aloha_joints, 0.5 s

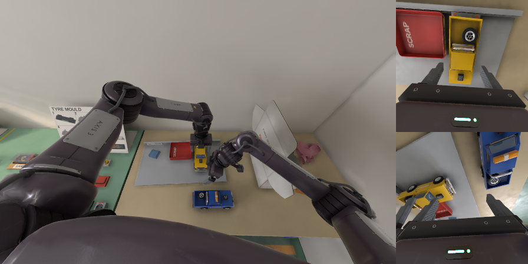R joints 47 25 -65 97 -76 -27 54, 409 30 142, 0 38 -93, -100 0 0, 110. L joints 89 14 -121 72 -59 8 -16, 536 92 114, 0 0 -100, 23 -97 0, 83. Torso joints 855. Base. Camera 133 17 762, 63 14 -77, 22 -98 0
[1.553, 0.242, -2.117, 1.253, -1.037, 0.143, -0.283, 0.75, 0.812, 0.428, -1.134, 1.691, -1.327, -0.475, 0.943, 1.00, 0.855, 0.000, 0.000, 0.000]

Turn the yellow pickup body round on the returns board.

[1.476, 0.203, -2.142, 1.156, -0.987, 0.134, -0.316, 0.75, 0.812, 0.428, -1.134, 1.691, -1.327, -0.474, 0.943, 1.00, 0.855, 0.000, 0.000, 0.000]
